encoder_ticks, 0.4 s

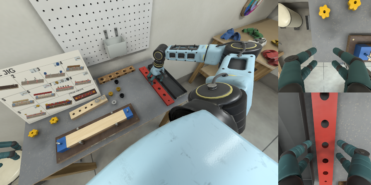R joints 53 87 -71 105 83 -73 -59, 395 -442 45, 0 0 -100, 21 98 0, 58, tips 19 -37 131, 19 37 131, -19 37 131, -19 -37 131. L joints 112 70 -121 108 -86 77 -67, 444 333 123, 0 0 -100, -22 -98 0, 38, tips 19 27 131, 19 -27 131, -19 -27 131, -19 27 131. Torso joints 688. Base. Camera 108 -47 577, 43 -37 -82, -64 -76 0
2651,3034,1239,3241,2992,1218,1379,58,19,-37,131,19,37,131,-19,37,131,-19,-37,131,3324,2844,666,3281,1067,2928,1290,38,19,27,131,19,-27,131,-19,-27,131,-19,27,131,688,0,0,2048

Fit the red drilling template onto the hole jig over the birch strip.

2651,3033,1238,3245,2989,1218,1385,58,19,-37,131,19,36,131,-19,37,131,-19,-37,131,3324,2844,666,3281,1067,2928,1290,37,19,27,131,19,-27,131,-19,-27,131,-19,27,131,688,0,0,2048
